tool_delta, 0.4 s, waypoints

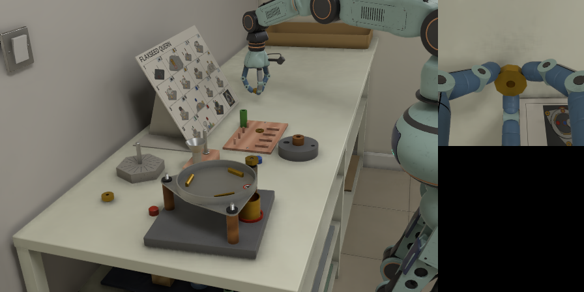R 112 595 1800, -1 100 0, -77 0 -64, 25, tips 0 -20 146, 18 10 145, -18 10 145. Base. Camera 647, -2 41 91, 100 5 0

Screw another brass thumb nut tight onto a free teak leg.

R500500499500500500485t500513494i484491491m516491491 B500502500
